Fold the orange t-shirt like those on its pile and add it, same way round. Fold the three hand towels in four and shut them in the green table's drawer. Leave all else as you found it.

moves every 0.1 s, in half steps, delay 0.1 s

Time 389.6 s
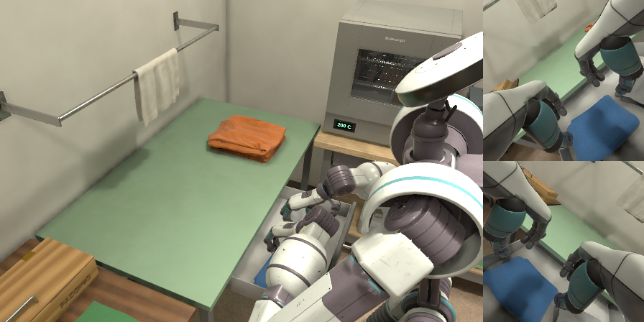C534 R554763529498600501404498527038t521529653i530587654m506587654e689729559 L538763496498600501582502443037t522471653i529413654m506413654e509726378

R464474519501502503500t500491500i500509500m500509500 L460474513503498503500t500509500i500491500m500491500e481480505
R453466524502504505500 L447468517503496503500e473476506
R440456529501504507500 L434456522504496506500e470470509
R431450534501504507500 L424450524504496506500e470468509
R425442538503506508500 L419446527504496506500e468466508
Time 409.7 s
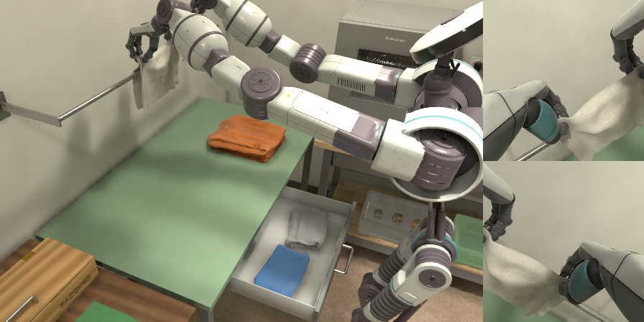C534 R431637664480597510412477541002t521552651i530574654m506575652e563643622 L409637615479597509588523459002t522449650i530427654m506427653e514624514

R532474485498500499500t503520492i499485495 L530474485t502480492i499517494m500506498
R535476484 L535474484e482496460
R539476484m500496499e517514522 L536474481
R543472481i500484494m500495498 L540472478m500507497
R546470478t503520491 L545470476t503479491i499518493
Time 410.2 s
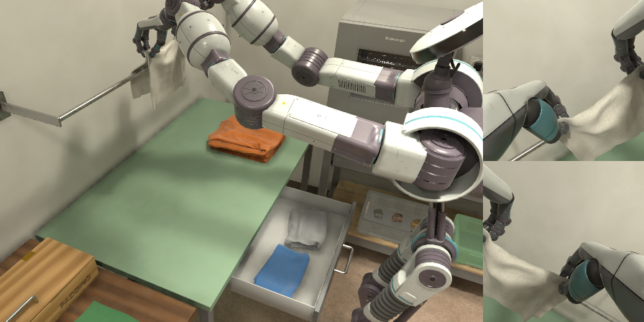C534 R439631660479597510412477541001t521553651i529574654m506574653e567648627 L417630611479597510588523459001t522449651i530427654m506427653e509625503

R550472475 L548472473
R554472475i499484494 L551474472
R557476474 L555478473
R558482475 L557482472
R562490472 L561490469e488504456
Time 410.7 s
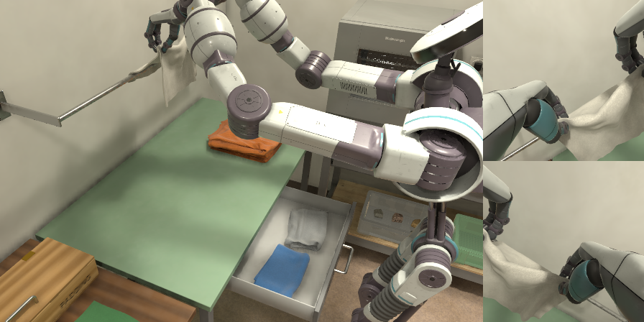C534 R454622653479597510412477541001t521553651i529574654m506574653e571653632 L431622604479597510588524459001t521449651i529427654m506428653e505626491

R568498468499502497500 L564496466499502497500e488506451
R578508464499504497500 L568506464499506497500e489514450
R584514460499508497500 L567514465499508497500e489522450
R574518464499510497500 L555518473499510497500
R557526472497512497500 L538526483497512497500
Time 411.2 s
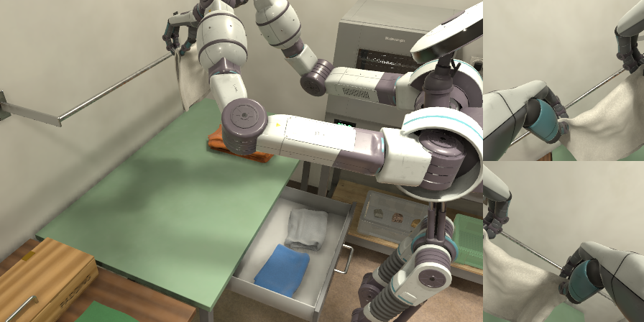C534 R473622644479597511414476544001t521553651i529574654m506574653e578664637 L448622595479597511587524456001t521449651i529427654m506428653e502630477

R533530484497514497500 L511530494499514497500
R517538490499514497500 L492538503499516497500
R509554493499516497500 L482554507499518497500
R510562491499518497500 L483560510499518497500
R514568488499520497500 L485568511501520498500
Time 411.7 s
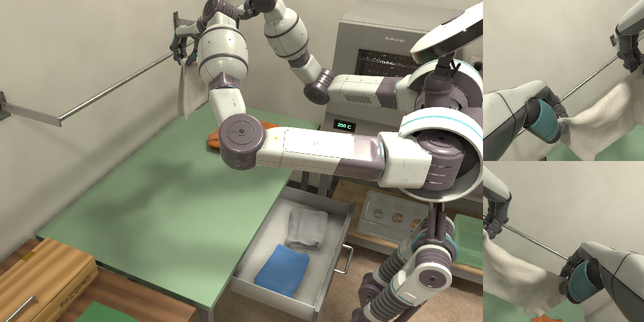C534 R483632639481597513420477555001t521553651i529574654m506574653e582674638 L451632594481597512580523445001t522449651i529427654m506428653e500638471

R516574487499520497500e520546498 L484574513501520498500e500542485
R514580487499520497500 L484582513500520500500
R514582487499520497500 L484582513500522500500
R511584485499520497500 L483584514501522498500
R508582486499520497500 L484582513501520498500
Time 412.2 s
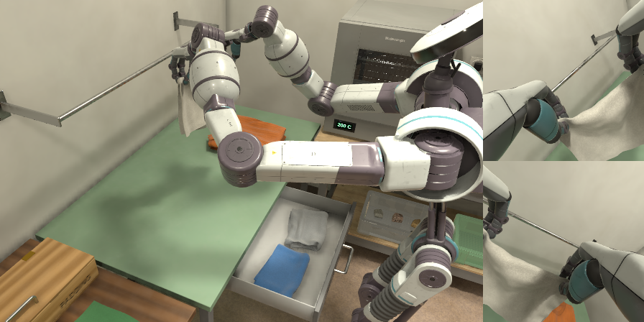C534 R487652636484598515431478569001t520553651i529574654m506574653e587688636 L447652597485598515569521430001t522449651i529427654m506428653e500650468

R508576486499520497500 L486576513500518500500
R508572486500518500500 L486570512500516500500e504532500
R507566490500516500500 L487566514501516498500e504526502
R504566491499514497500 L487564514501516498500
R499564491499514497500e512526488 L485564515500514500500
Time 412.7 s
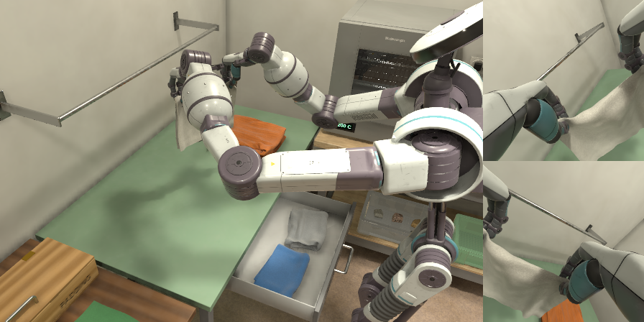C534 R489672633487598517444479580001t520553651i529573654m506574653e591700632 L443672601488598517556520420000t522449651i529427654m506429653e502660469

R496560494498514499500e509524489 L480560516500512500500
R493556495498514499500 L482558516500512500500
R493558495499512497500 L482560516498512499500
R491552496501512498500 L480552516500512500500
R491550496500510500500 L480548516500512500500
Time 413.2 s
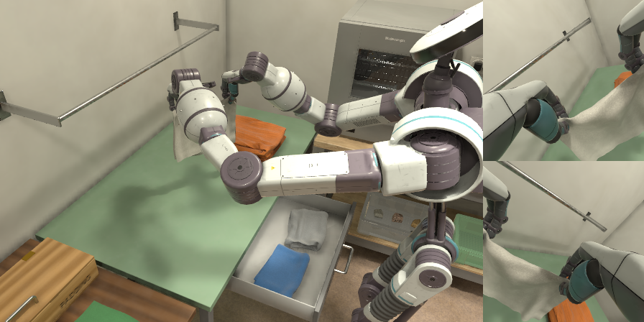C534 R488688631491598517454481587001t520553651i529573654m506574653e593707628 L439688605491598517546519413000t522449651i529427654m506429653e503667473

R490550498498510499500 L480550516500510500500
R490546498498510499500 L480546516500510500500
R487542499500510500500 L483542514500508500500
R488542497500508500500 L484540513498508499500
R490538498500506500500e503508493 L486536513498508499500
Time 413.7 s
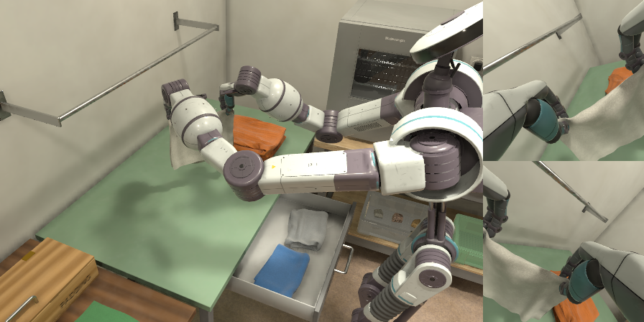C534 R486701631493598517462482591001t520553651i529573654m506574653e594712623 L434701609493598517538518409000t523449651i529427654m506429653e505671481

R491534501500506500500 L485532511499506502500
R493530501498506499500 L488532512499506502500
R494528499498506499500 L490530509
R494514498 L493514506500502500500
hold
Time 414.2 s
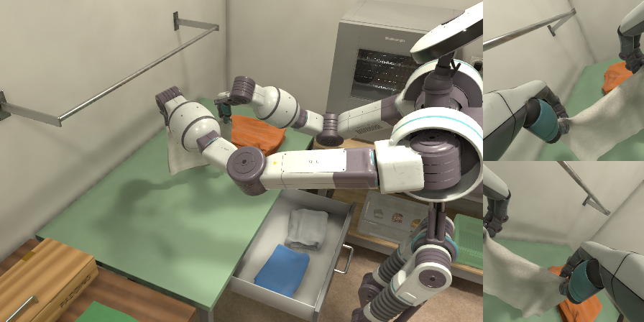C534 R484709631495599516467483593001t519553651i529573654m506574653e594715620 L431709612495598516533517407000t523449651i529427654m506429653e508672489

hold
hold
L500502500
hold
hold
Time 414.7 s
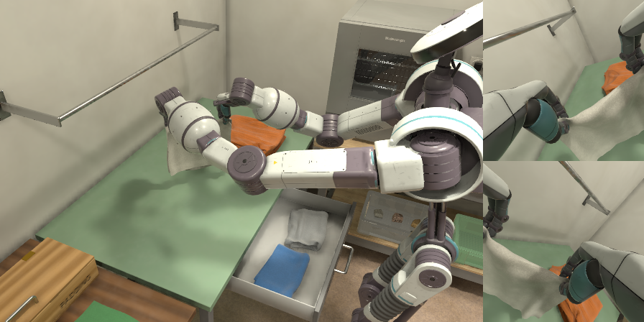C534 R483710630495598517468483593001t519553651i529573654m506574653e594715620 L430710612495598517532517407000t523449651i529427654m506429653e508672490

hold
hold
hold
hold
hold
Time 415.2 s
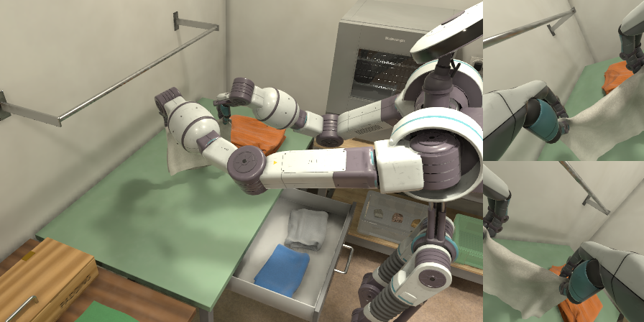C534 R483710630495598517468483593001t519553651i529573654m506574653e594715620 L430710612495598516532517407000t523449651i529427654m506429653e508672490

hold
hold
R500500500
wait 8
R500502500 L501502498
R502510494 L502510494
